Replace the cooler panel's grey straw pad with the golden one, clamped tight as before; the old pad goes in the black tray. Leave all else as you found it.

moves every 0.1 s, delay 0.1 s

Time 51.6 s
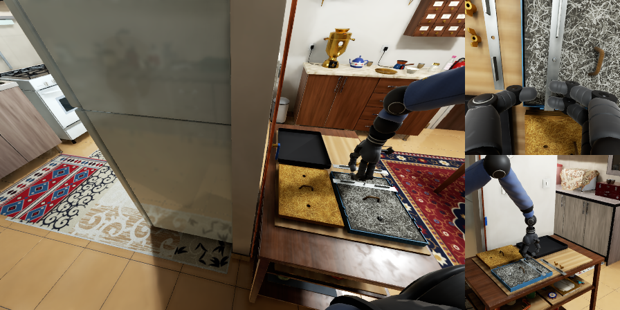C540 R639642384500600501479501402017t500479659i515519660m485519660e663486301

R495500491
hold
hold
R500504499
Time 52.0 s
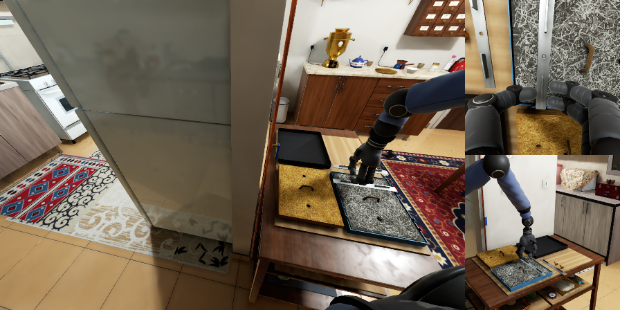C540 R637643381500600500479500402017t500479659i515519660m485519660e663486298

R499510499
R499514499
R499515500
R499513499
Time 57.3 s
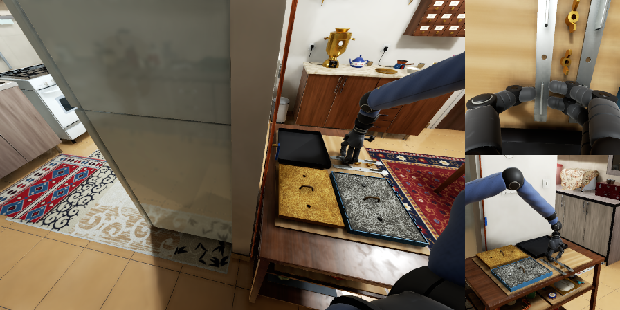C540 R658659430500600500479500402018t500479659i515519660m485519660e647506337

hold
hold
hold
R499498498
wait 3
R499491499
R499483499
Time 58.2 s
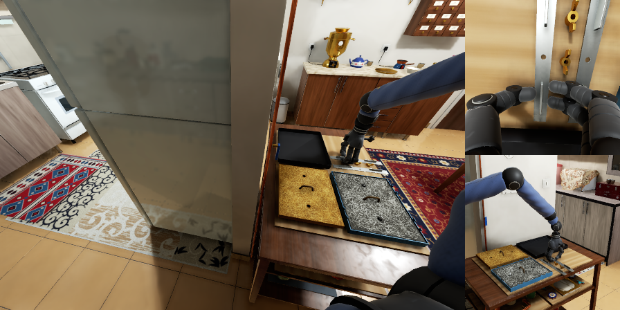C540 R658659430500600500479500402018t500479659i515519660m485519660e647506337

R499472499
R499467499
R499471499
R499480499
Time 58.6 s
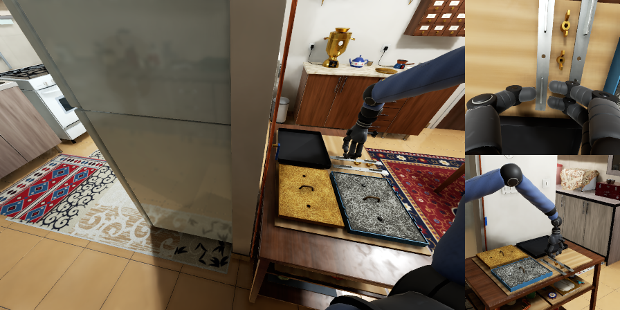C540 R658649430500600501479501402018t500479659i515519660m485519660e646500333

R500489499
hold
hold
hold
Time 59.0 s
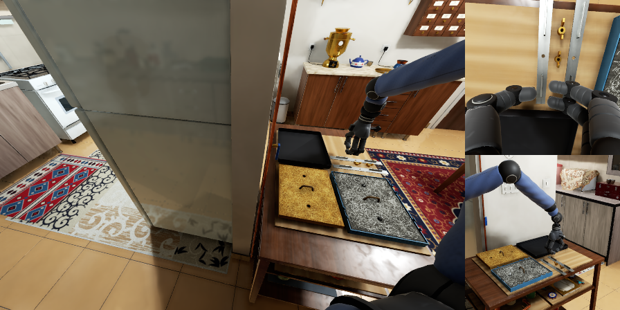C540 R658644430500600500479500402018t500479659i515519660m485519660e646497332

Ri500501501m500501501
Rt500492508i500508508m500508508
Rt500471519i500530519m500530519
Rt500448520i500548519m500548519
Rt500445510i500556510m500556510
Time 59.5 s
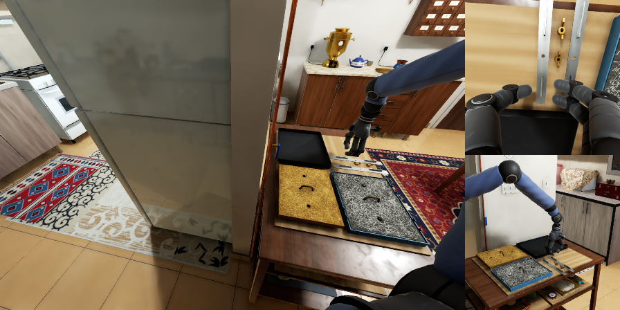C540 R658644430500600500479500402053t500462673i515537674m485537674e646497332

Rt500457499
Rt500477496
Ri500512498m500511498
Rt500496499
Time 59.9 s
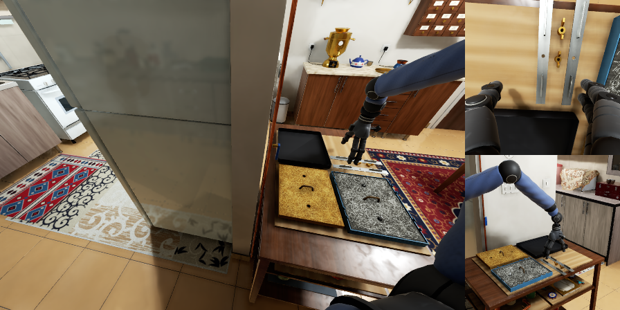C540 R658644430500600500479500402152t500410677i515584680m485584679e646497332

Rm500505499
R499497499t500505500i500496499m500496499
R499494499t500513501i500488500m500488500
R499490498t500512500
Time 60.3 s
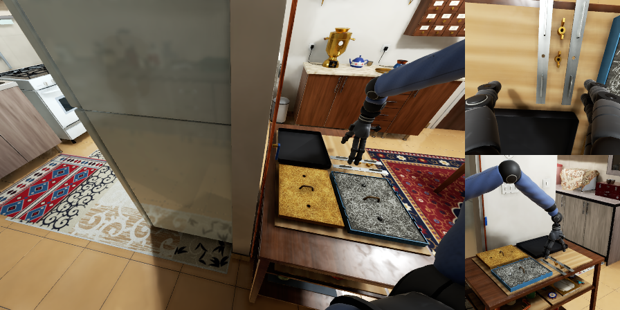C540 R658643430500600500479500402152t500411677i515587679m485587678e646497332

R499485497t500510500i500490500m500489500
R499482495t500507499i500490499m500489499
R499485489t500506500i500490500m500489500
R498492481t500506500i500490500m500489500
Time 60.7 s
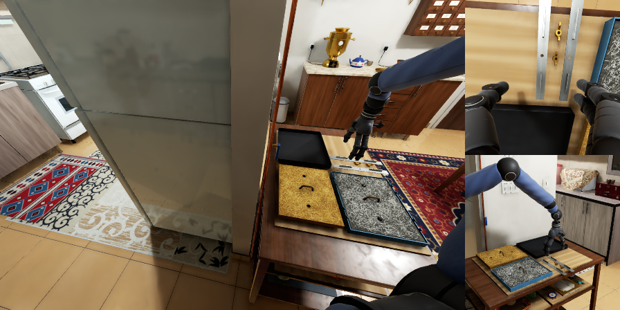C540 R658637429500600501479501402125t500424677i515573678m485571678e646494330

R497496473t500507500i500489500m500488500
R497497468t500507500i500489500m500488500
R497498462t500508500i500489500m500488500
R496498458t500508500i500489500m500488500
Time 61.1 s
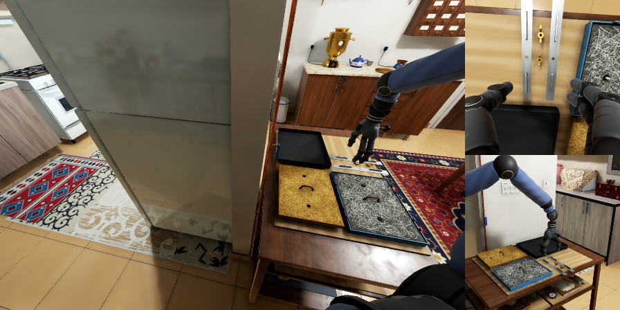C540 R657636417500600501479501402104t500432677i515560678m485557678e651490321

R496498457t500508500i500489500m500488500
R496498457t500509500i500488500m500488500
R496498457t500509500i500488500m500488500
R496498457t500509500i500488500m500488500
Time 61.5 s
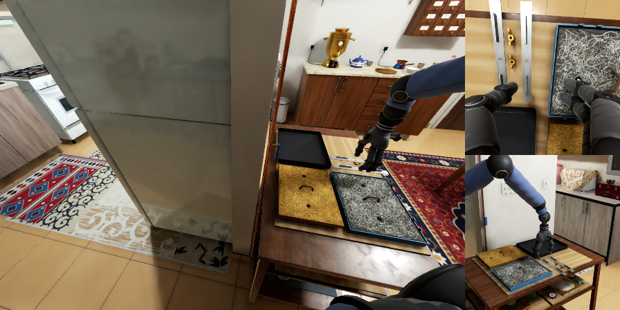C540 R655636398500600501479501402080t500443677i515547678m485543678e660487306

R496499456t500509500i500488500m500488500e511496473
R496498457t500511500i500488500m500488500
R496498458t500512500i500487500m500488500
R497498457t500512500i500487500m500488500
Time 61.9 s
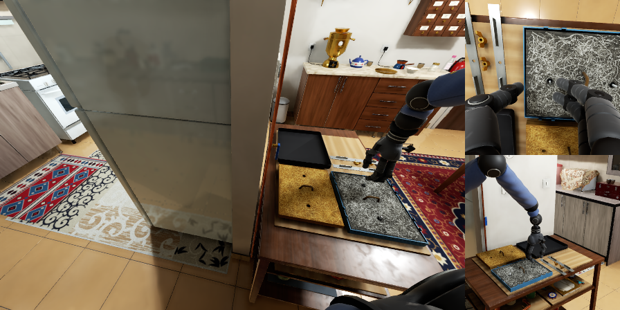C540 R654636380500600501479501402054t500454677i515533678m485529678e665484292

R497498459t500513500i500489500m500494500
R496498462t500513500i500494500m500495500
R496499468t500513500i500496500m500498500
R497499475t500503499i500497499m500497499
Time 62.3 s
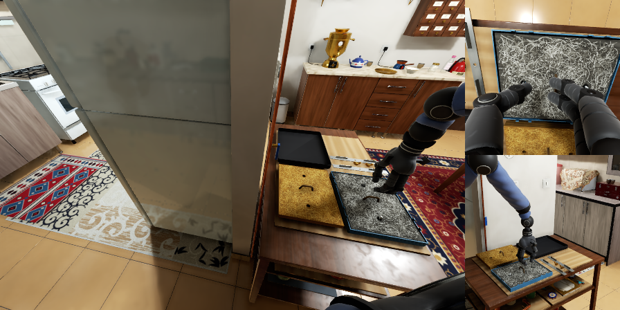C540 R653636363500600501479501402028t500470677i515521679m485521678e668480279

R499499482t500508497i500492497m500492497
R499498488t500502499i500499499m500499499
R499498494t500509498i500495499m500496499
Rt500512497i500493498m500493498
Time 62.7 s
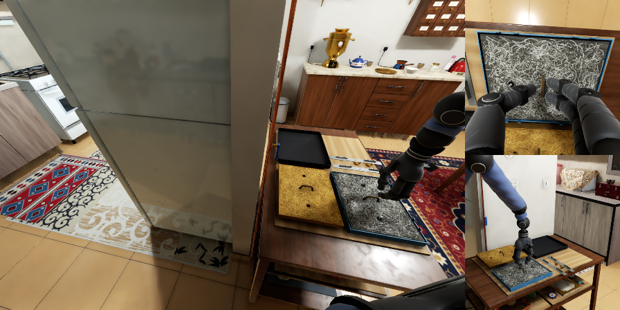C540 R652636356500600500479500402017t500477675i515516677m485516677e668478273

Rt500514495i500491497m500491497
R499498499500499500500t500496502i500504501m500504501
Rt500492504i500509503m500509503
hold
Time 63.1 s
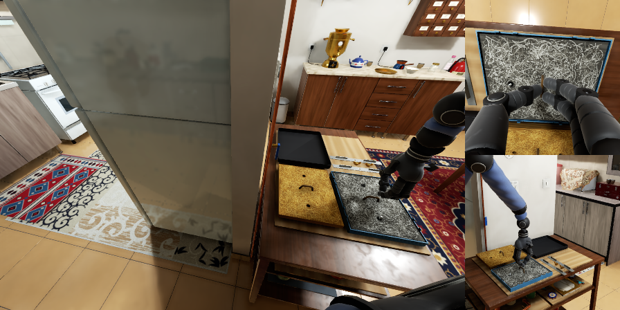C540 R652636356500600500479500402005t500485674i515513676m485513676e668478273

R498500499e500502504
R494504500
R489508501
R489511501500501500500
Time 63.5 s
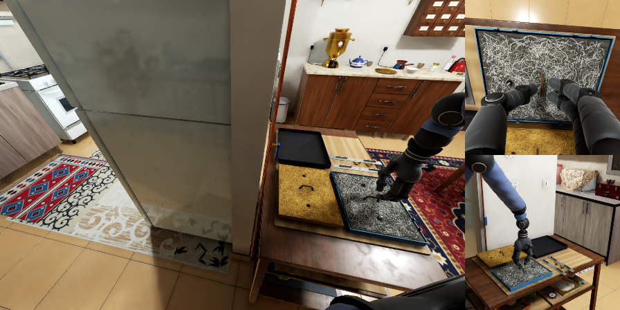C540 R651638356500600500480500402017t500479677i515519678m485519678e668478274

R492513500
R495514500
R497511500
R499505499
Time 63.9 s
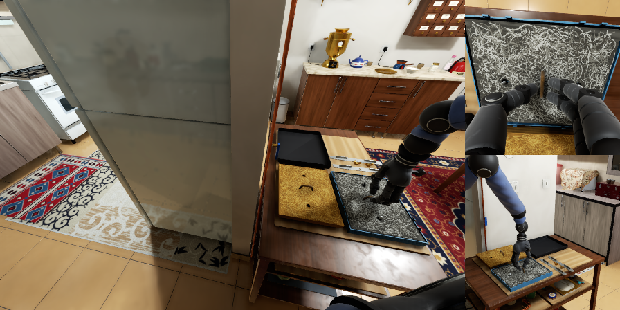C540 R648644357500600500479500402017t500479677i515519678m485519678e670483278

hold
hold
Rt500504500i500496500m500496500
Rt500505500i500495500m500495500
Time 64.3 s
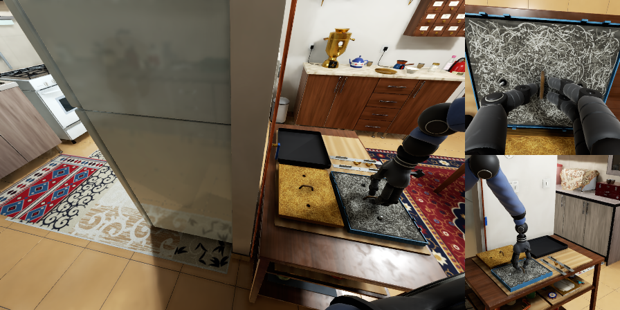C540 R648645357500600500479500402017t500479677i515519678m485519678e670484279

Rt500505500i500495500m500495500
Rt500505500i500495500m500495500
Rt500505500i500495500m500495500
Rt500500499i500495500m500495500
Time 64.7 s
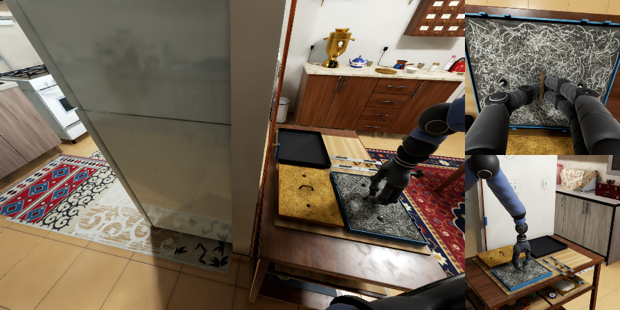C540 R648645357500600500479500402006t500485677i515514678m485514678e670484279

Rt500501499i500499499m500499499
R499499499t500507497i500496498m500496498
Rt500513495i500493496m500493496
Rt500515494i500490496m500490496
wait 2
R499491499
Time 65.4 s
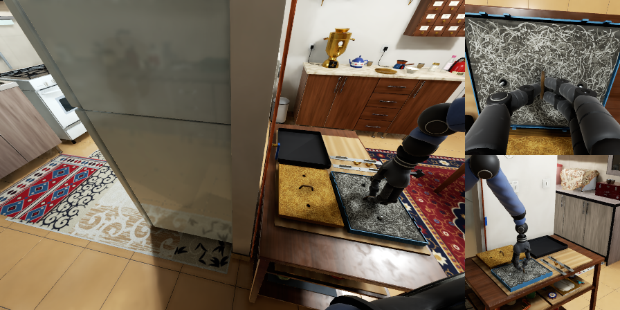C540 R648645357500600500479500402003t500487676i515512678m485512678e670484279

R499483499
R499476499
R499473500
R497475506
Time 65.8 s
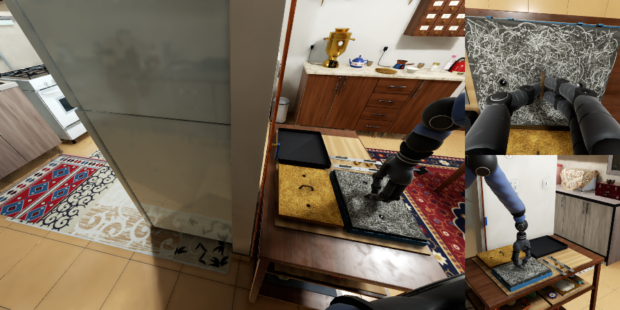C540 R648640357500600500479500402003t500487676i515512678m485512678e668480276

R493480514e494494508
R488488529e495503524
R482495541e498515535
R479499546e509534535
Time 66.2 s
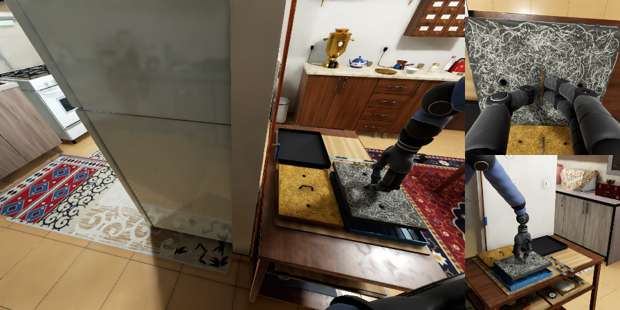C540 R645632364500600500479500402003t500487676i515512678m485512678e665477280

R479498546e519549529
R482497541e518550527
R484497536e510542528
R484497534e499525530
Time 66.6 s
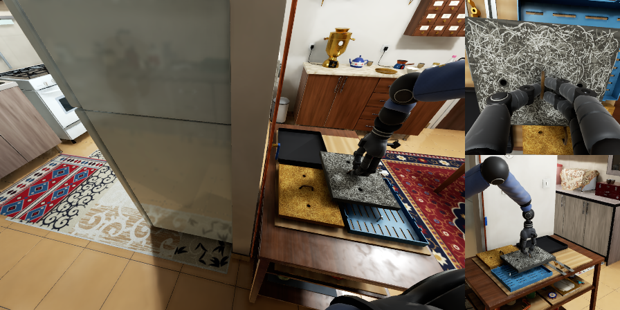C540 R636632384500600499479499402003t500487676i515512678m485512678e670493293

R484497535e487507533
R482497538
R481498540
R481498543
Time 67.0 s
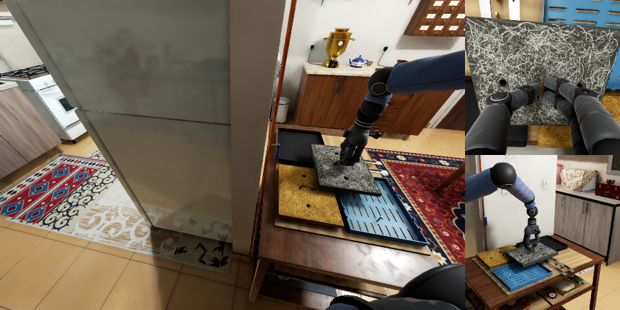C540 R629632400500600499479499402002t500487676i515512678m485512678e664497308

R479497548
R477497553
R476497555
R476497556
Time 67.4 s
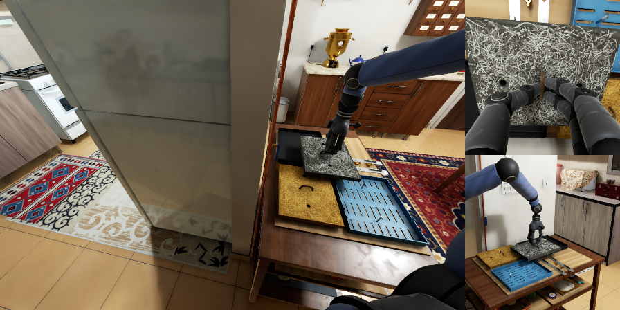C540 R620632422500600499479499402002t500487676i515512678m485512678e649494327

R476497556
R478497551
R481497544
R486499532e474516526
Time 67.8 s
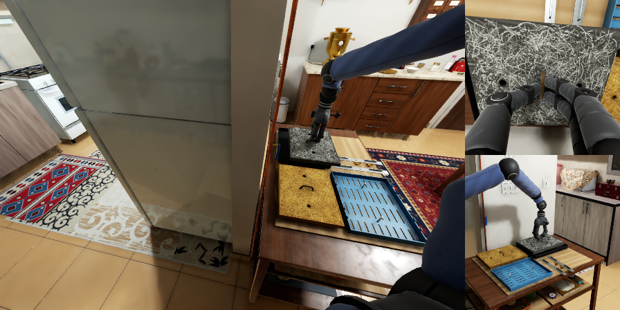C540 R610632446500600499479499402002t500487676i515512678m485512678e629496346

R492504517
R498506507
hold
hold
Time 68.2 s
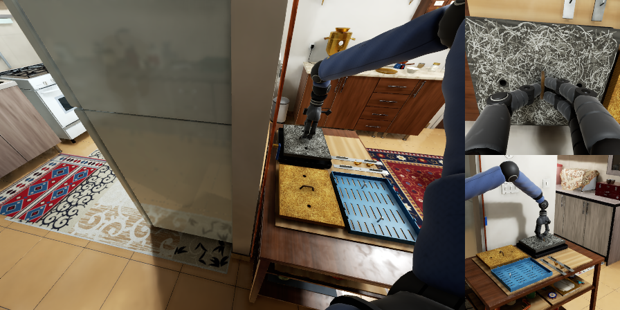C540 R606635456500600499479499402002t500487676i515512678m485512678e622500353

hold
hold
R499505499
R499512499
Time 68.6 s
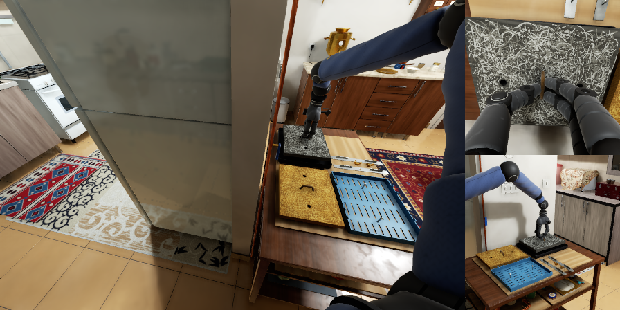C540 R606635456500600500479500402002t500487676i515512678m485512678e622500353

R500517499
R500517499
R499513498
R499509498t500509496i500492497m500492497
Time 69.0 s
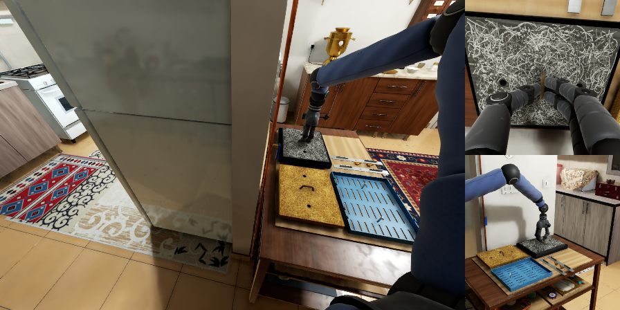C540 R606642456500600500479500402002t500487676i515512678m485512678e622504355

Rt500503499i500497499m500497499
Rt500499500i500501500m500501500
Rt500498500i500502500m500502500
R499498499t500497500i500504500m500504500
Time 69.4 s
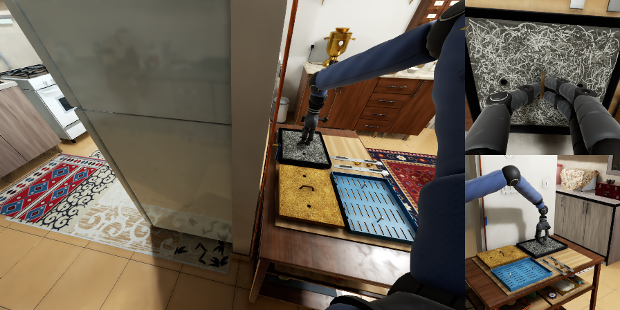C540 R606645456500600500479500402004t500486677i515513678m485513678e622505356

Rt500496500i500504500m500504500
Rt500495500i500505500m500505500
hold
hold
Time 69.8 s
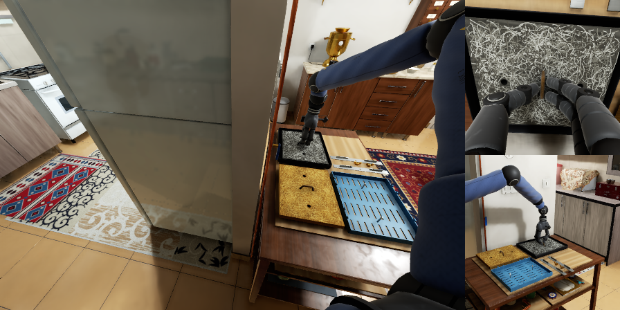C540 R606645456500600500479500402013t500481677i515517678m485517678e622506356

hold
hold
hold
R500491498
R499483498
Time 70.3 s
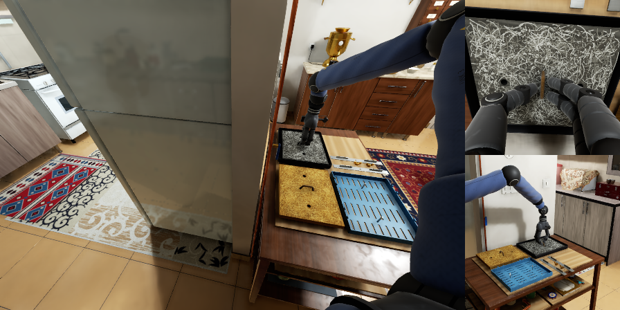C540 R606645456500600500479500402017t500479677i515519678m485519678e622505356

R498476494
R496474487
R493480475
R490489462e521492482
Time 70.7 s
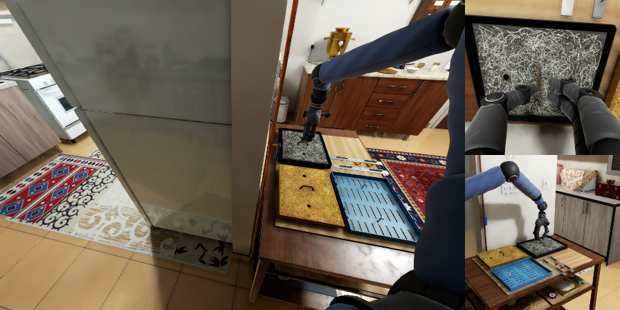C540 R605636452500600501479501402017t500479677i515519678m485519678e624500352

R487495451e527494478
R486497445e527495476
R484498443e526496476
R484499443e525498477
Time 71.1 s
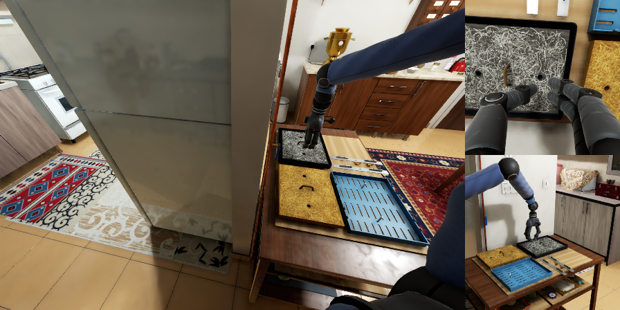C540 R599634431500600501479501402017t500479677i515519678m485519678e635494340

R484499443e524499477
R485499442e523502477
R485499443e522503478
R484499443e521504479
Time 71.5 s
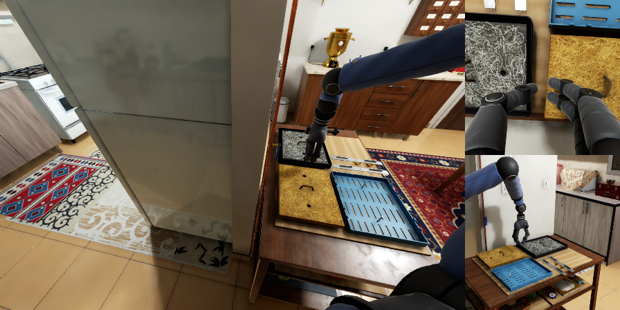C540 R593634406500600501479501402017t500479677i515519678m485519678e647493328

R484498442e519504480
R485499444e518505481
R487499449e515506484
R488499456e513506487
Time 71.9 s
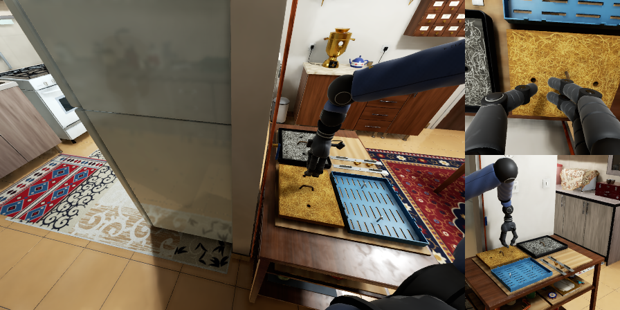C540 R586634382500600501479501402017t500479677i515519678m485519678e656494318

R491499468
R494499479
R497499490
hold
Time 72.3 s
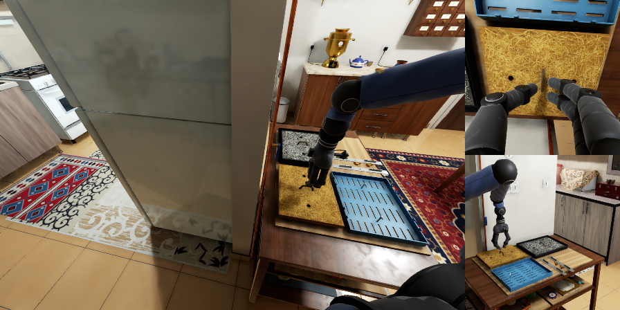C540 R583634370500600501479501402017t500479677i515519678m485519678e660495314

hold
hold
R499504500
R498511501500499500500
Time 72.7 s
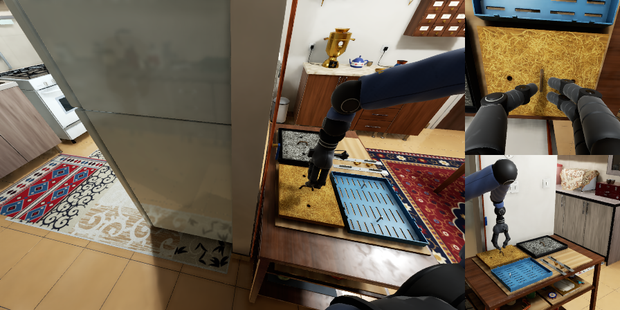C540 R583635370500600500479500402017t500479677i515519678m485519678e660495314

R498514501
R498514500
R499512499
R500510499
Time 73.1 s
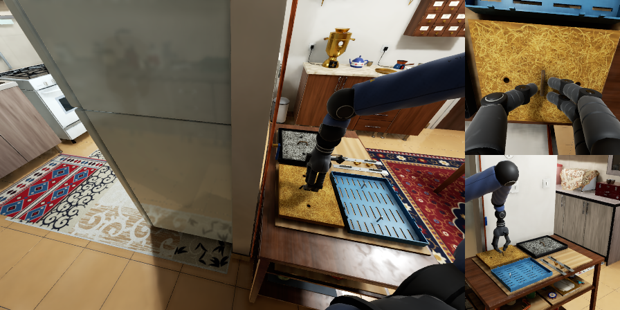C540 R583642371500600500480500402017t500479677i515519678m485519678e658497318

R499505499
hold
hold
Rt500504500i500495500m500496500
Rt500505500m500495500
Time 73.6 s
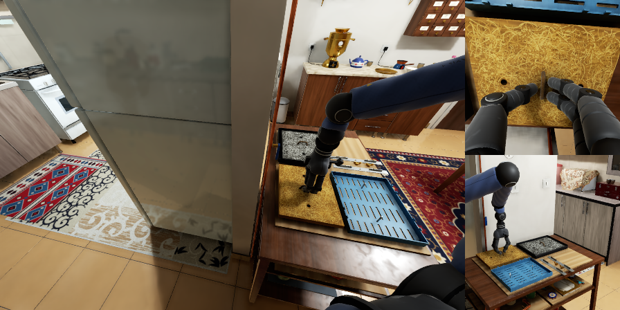C540 R583644371500600500480500402017t500479677i515519678m485519678e658498319

Rt500505500i500495500m500495500
Rt500505500i500494500m500495500
Rt500505500i500494500m500495500
Rt500502500i500498500m500495500
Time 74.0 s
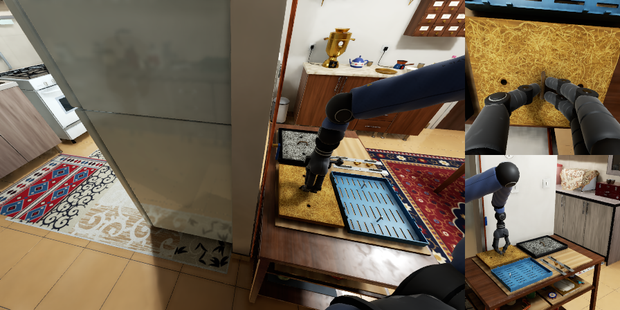C540 R583644371500600500480500402007t500485677i515514678m485514678e658498319

Rt500503499i500497499m500498499
Rt500508496i500494497m500495497
Rt500513493i500490495m500491495
Rt500514494i500489495m500490496
Rm500490496
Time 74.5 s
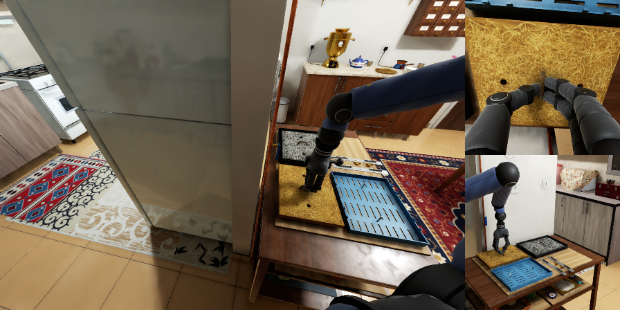C540 R583644371500600500480500402003t500486676i515512678m485512678e658498319

hold
hold
R499492499
R500486499
R501478498
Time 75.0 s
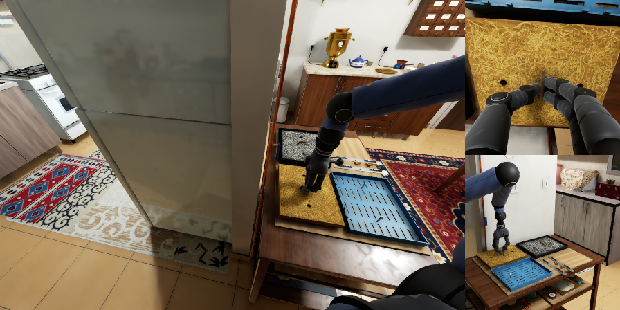C540 R583643371500600500480500402003t500487676i515512678m485512678e658498318

R504474497
R513478496
R524485494
R534492492e529520468
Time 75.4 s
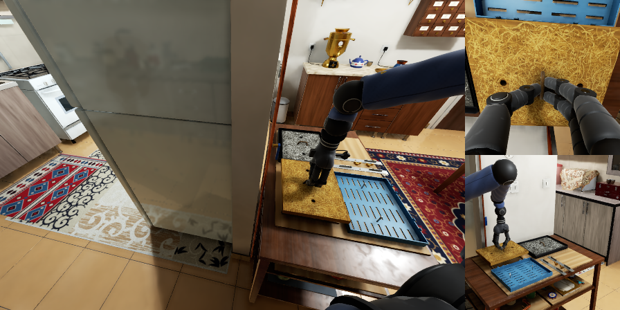C540 R586634370500600500480500402003t500487676i515512678m485512678e662495311

R541496491500500499500e532528465
R539499491e529529467
R533499491e523525471
R530498493e518521475
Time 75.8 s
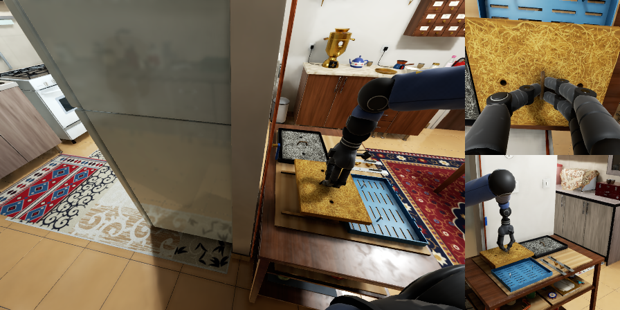C540 R602632367499600500479500402003t500487676i515512678m485512678e675506296

R529499493e512508477
R529500492e503488479
R531498492e495468479
R532497492e489459481
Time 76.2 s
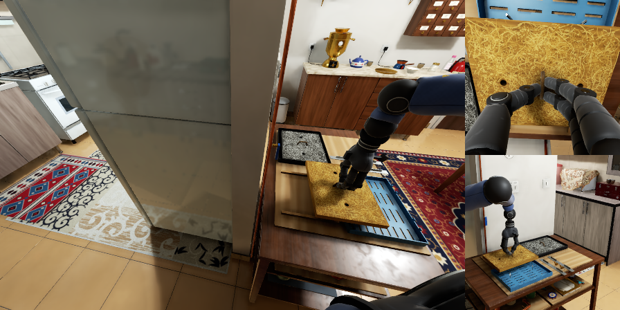C540 R615633364499600500479500402003t500487676i515512678m485512678e680509285

R538497491e491464478
R547498489e497478472
R548499489e501488472
R541498491e501492478
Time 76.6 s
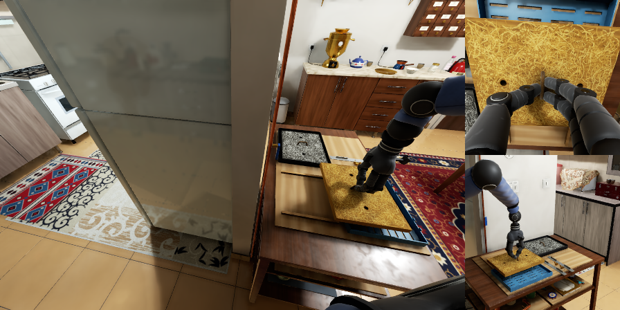C540 R633632360500600500479500402003t500487676i515512678m485512678e677493274

R530499493e501495487
R517502495e501500495
R507503497e501503500
R501501499e501503502
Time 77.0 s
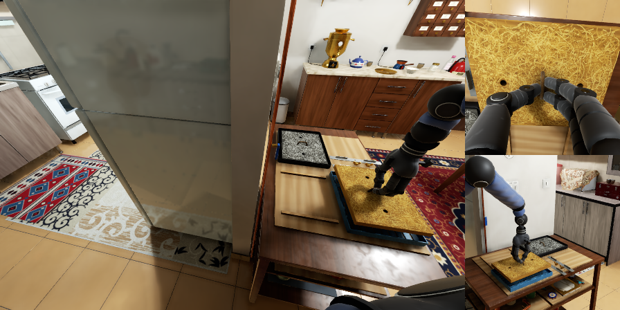C540 R647633357500600500479500402003t500487676i515512678m485512678e677491267

hold
hold
hold
R499503499500501501500
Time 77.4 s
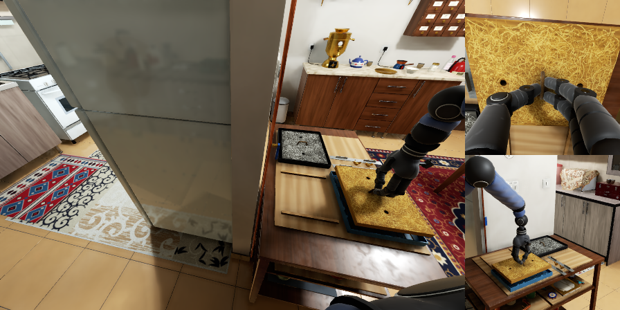C540 R648634357500600500479500402003t500487676i515512678m485512678e677491268

R500509499500502501500
R500512499
R499513499
R499513498
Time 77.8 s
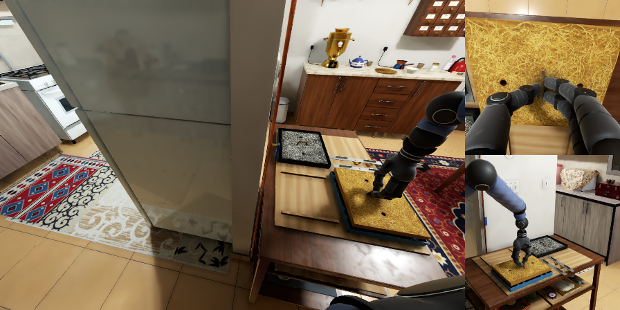C540 R648639357499600500478500403003t500487676i515512678m485512678e678493269

R499512498
R499510499
R499509499t500510496i500492497m500492497
R499504499t500503499i500497499m500497499
